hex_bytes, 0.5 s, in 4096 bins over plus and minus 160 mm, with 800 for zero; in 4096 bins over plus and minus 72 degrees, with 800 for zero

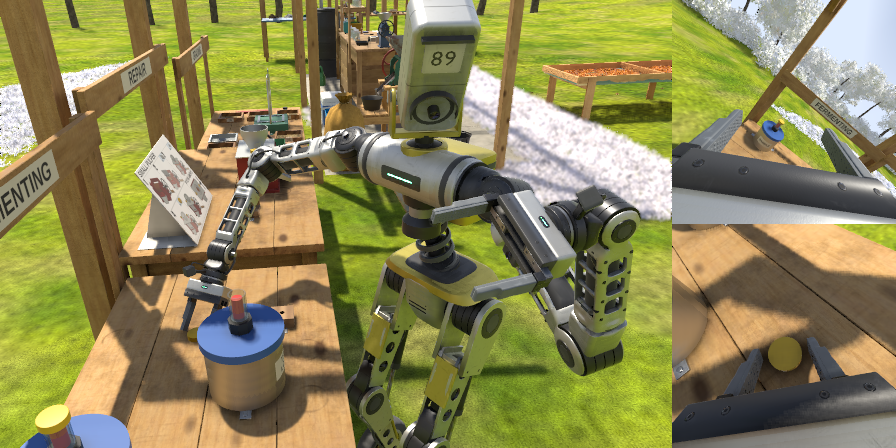R -378 807 1060, -27 73 -63, -92 0 40, 63. L 146 310 551, -96 7 -26, -27 -42 87, 110. Base. Camera 828, -1 44 90, 100 3 0

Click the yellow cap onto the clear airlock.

7F680581B8008008006D6800800800800800800000800800800
